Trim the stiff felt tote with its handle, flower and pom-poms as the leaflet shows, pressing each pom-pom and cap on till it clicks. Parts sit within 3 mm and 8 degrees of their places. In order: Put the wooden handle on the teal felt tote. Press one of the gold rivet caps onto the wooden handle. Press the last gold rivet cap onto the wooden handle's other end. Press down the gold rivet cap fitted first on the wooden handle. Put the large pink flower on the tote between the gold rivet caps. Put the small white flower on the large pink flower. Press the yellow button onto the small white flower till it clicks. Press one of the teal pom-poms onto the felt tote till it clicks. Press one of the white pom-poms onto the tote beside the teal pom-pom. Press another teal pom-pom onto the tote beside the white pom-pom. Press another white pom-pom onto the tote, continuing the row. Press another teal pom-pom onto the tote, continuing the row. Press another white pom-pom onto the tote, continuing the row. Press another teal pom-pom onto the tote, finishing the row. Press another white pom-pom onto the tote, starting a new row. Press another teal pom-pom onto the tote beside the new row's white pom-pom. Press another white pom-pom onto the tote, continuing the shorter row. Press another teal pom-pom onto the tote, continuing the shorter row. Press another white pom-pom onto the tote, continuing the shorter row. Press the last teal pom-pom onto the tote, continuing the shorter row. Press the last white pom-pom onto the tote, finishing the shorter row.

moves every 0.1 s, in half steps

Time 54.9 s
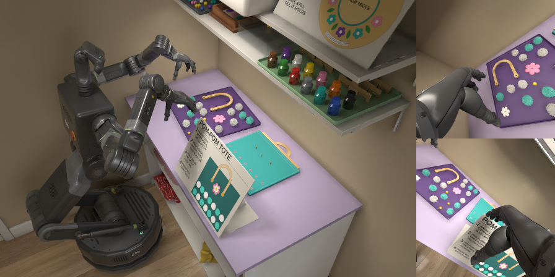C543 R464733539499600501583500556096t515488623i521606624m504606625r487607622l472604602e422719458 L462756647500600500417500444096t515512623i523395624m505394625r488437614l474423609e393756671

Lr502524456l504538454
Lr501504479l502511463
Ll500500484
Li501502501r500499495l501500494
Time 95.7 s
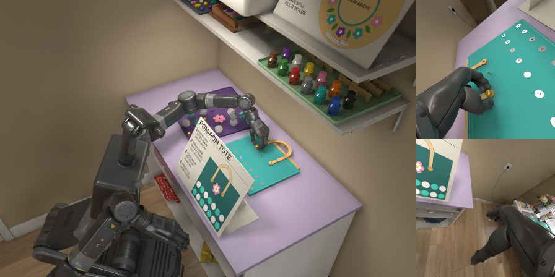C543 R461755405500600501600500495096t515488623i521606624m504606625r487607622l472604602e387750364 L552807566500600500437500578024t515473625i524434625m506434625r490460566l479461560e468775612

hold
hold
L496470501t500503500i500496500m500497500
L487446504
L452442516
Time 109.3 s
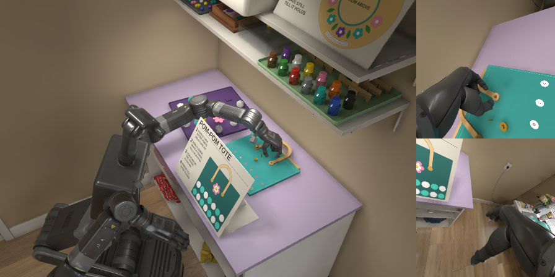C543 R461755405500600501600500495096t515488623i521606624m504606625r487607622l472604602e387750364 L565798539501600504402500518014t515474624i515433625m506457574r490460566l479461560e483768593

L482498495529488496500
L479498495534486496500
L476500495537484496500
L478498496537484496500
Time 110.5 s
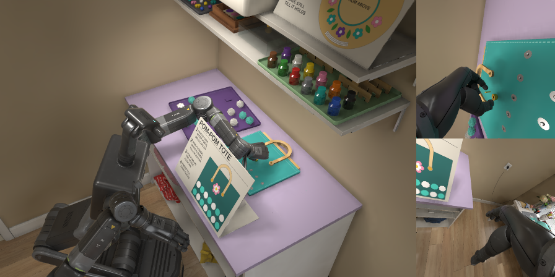C543 R461755405500600501600500495096t515488623i521606624m504606625r487607622l472604602e387750364 L549803540497582557400500494015t515474624i515432625m506457574r490460566l479461560e488760580

L496538522
L496534522
L496522517
hold
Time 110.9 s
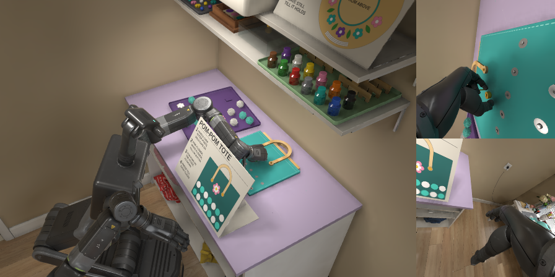C543 R461755405500600501600500495096t515488623i521606624m504606625r487607622l472604602e387750364 L549809543497582557400500494015t515474624i515432625m506457574r490460566l479461560e487764583

hold
Lt500499500i500502500
Lt500493500i500507500
Lt500490500i501511500
Lt500499500i500502500
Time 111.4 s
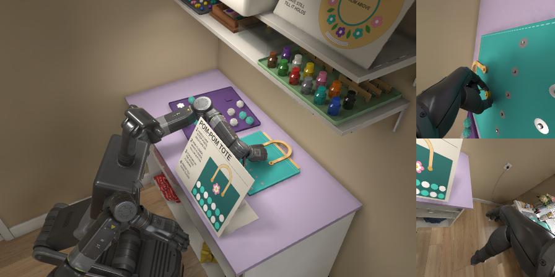C543 R461755405500600501600500495096t515488623i521606624m504606625r487607622l472604602e387750364 L549809543497582557400500494005t515468624i515438626m506457574r490460566l479461560e487764583

Lt501496499i501506498m500500499r500499499l500500499
Lt501492498i501509497m500500497r500500497l500500497
Lt501492498i501508498
L499498501t500496499i500503499m500500497r500500497l500500497
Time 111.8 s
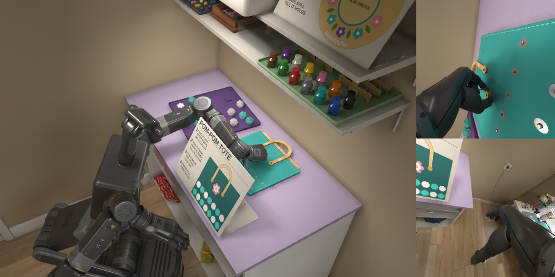C543 R461755405500600501600500495096t515488623i521606624m504606625r487607622l472604602e387750364 L549809543497582557400500494004t515468624i516440625m506456572r490460563l479461557e487764583

Lt501496499m500500497r500500497l500500498
Lm500500497l500499498
Lm500500497r500499498l500499498
hold
L499484501
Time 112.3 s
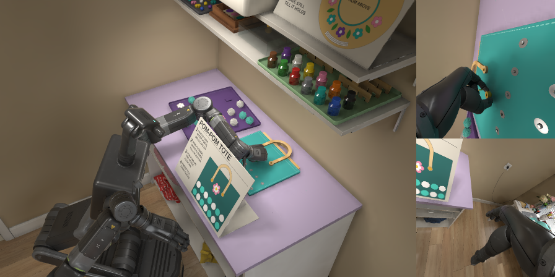C543 R461755405500600501600500495096t515488623i521606624m504606625r487607622l472604602e387750364 L549809543497582557400500494005t515468624i516440625m507456568r490459560l478460554e487764583

L499460501e497476497
L500444506496500498500
L499444511486498499500
L502456517477496499500
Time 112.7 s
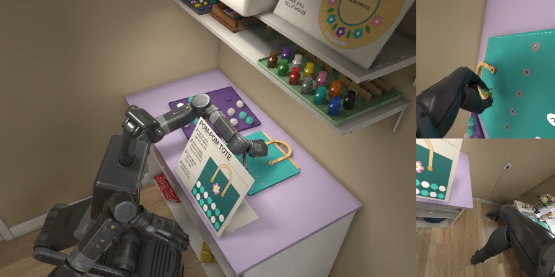C543 R461755404500600501600500495096t515488623i521606624m504606625r487607622l472604602e387750364 L549801544497584554400500493005t515468624i516440625m507456568r490459560l478460554e486760585

L503470521472496499500
L505482523468496497500
L504488526462496497500
L504490529459496497500
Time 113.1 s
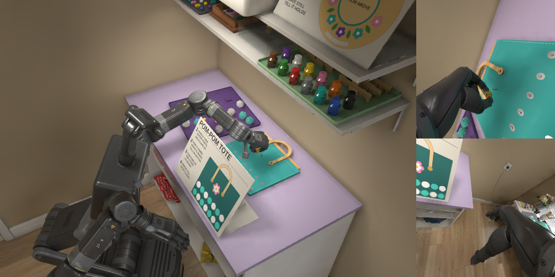C543 R461755405500600501600500495096t515488623i521606624m504606625r487607622l472604602e387750364 L550797547497594535400500491005t515468624i516440625m507456568r490459560l478460554e482761592

L504492529458494495500
L504496529458494495500e466516549
L503496527458494495500e464518549
L501496528459494494500
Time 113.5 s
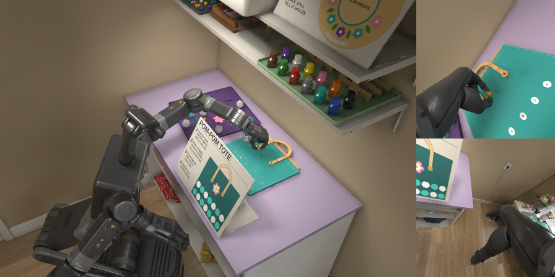C543 R461755405500600501600500495096t515488623i521606624m504606625r487607622l472604602e387750364 L551797551498599511401500487005t515468624i516440625m507456568r490459560l478460554e475765603

L499498525459496494500
L497498524458496492500
L493500522458496492500
L489500521459494494500
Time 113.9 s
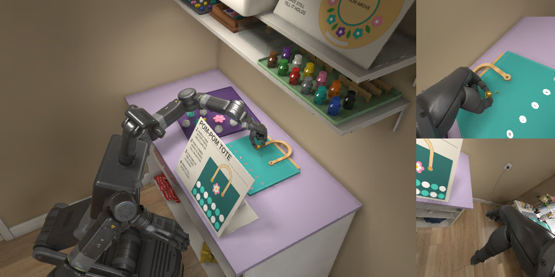C543 R461755405500600501600500495096t515488623i521606624m504606625r487607622l472604602e387750364 L551797555504598479401500484005t515468624i516440625m507456568r490459560l478460554e467771611

L486500518459494494500
L481500515458494492500
L475500511458494492500
L470504506459496491500
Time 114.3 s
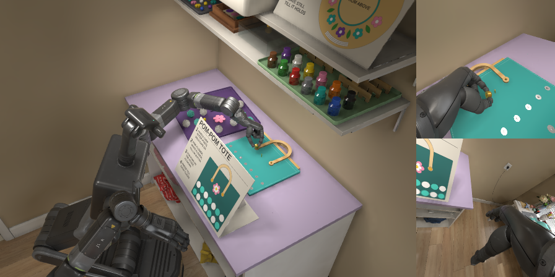C543 R461755405500600501600500495096t515488623i521606624m504606625r487607622l472604602e387750364 L549797556509590457402500480005t515468624i516440625m507456568r490459560l478460554e458776619

L469508504462496491500
L471512504468496491500
L477512502476498495500
L484516501483498496500t499496499m500500499r499499499
